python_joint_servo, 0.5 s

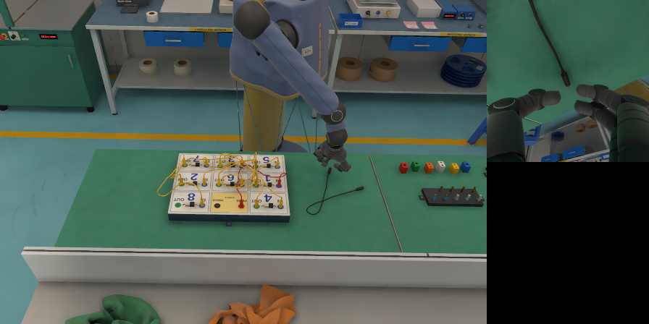R joints -33 134 5 117 -29 39 -38, 595 -403 47, -17 38 -91, -98 -10 14, 22, tips 0 -23 159, 15 22 160, -15 22 160. Torso joints 554. Base. Camera 1167 -1550 1194, -50 53 -68, 71 70 2
arm.servo_j([-0.583, 2.339, 0.090, 2.036, -0.511, 0.674, -0.659])
arm.gripper.move(0.022)
arm.move_thumb(0.000, -0.023, 0.159)
arm.move_index(0.015, 0.022, 0.160)
arm.move_middle(-0.015, 0.022, 0.160)
torso.move(0.554)
base.move(0.000, 0.000, 0.000)

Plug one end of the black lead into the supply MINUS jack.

arm.servo_j([-0.603, 2.333, 0.091, 2.033, -0.499, 0.656, -0.655])
arm.move_index(0.015, 0.023, 0.161)
